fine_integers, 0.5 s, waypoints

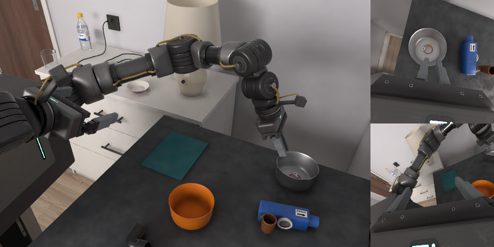R 316 84 1206, -1 92 -40, 96 -10 -25, 110. L 710 388 966, 46 -3 -89, -6 -100 1, 18. Base. Camera 702 -335 1551, -30 75 -59, 93 38 0
31574,8375,120627,-16472,-12617,-8187,11000,70991,38783,96576,30326,-916,7356,1842,0,0,0

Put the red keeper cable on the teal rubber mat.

31469,8475,120633,-16471,-12629,-8187,11000,76333,38182,87635,30377,-860,7346,1842,8,1,3
